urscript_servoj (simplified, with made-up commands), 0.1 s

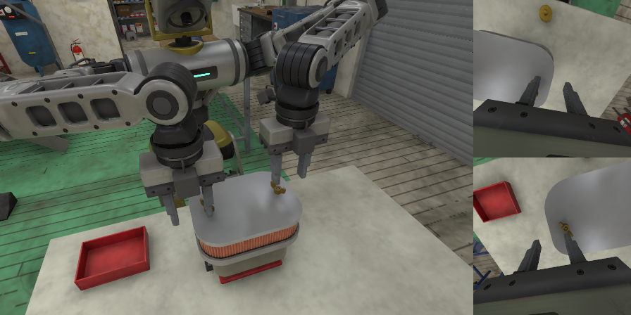R joints 104 35 -92 99 -77 95 -108, 437 -129 200, -1 -1 -100, 14 99 -1, 45. L joints 121 23 -113 97 -62 79 -123, 430 72 200, 0 0 -100, 14 99 0, 45. Torso joints 383. Base. Camera 734 -176 521, -74 33 -59, 43 90 -3
right: servoj([1.8238, 0.6154, -1.5979, 1.7291, -1.3440, 1.6643, -1.8766])
right: rq_move(150)
left: servoj([2.1171, 0.4000, -1.9664, 1.6865, -1.0867, 1.3757, -2.1415])
left: rq_move(150)
set_torso([0.383])
set_base([0.000, 0.000, 0.0000])

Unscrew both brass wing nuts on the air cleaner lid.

right: servoj([1.8381, 0.5870, -1.6097, 1.7644, -1.3319, 1.6385, -1.8152])
right: rq_move(148)
left: servoj([2.0912, 0.3399, -1.9534, 1.6110, -1.0763, 1.3829, -2.1563])
left: rq_move(148)
set_torso([0.384])
set_base([0.000, 0.000, -0.0003])
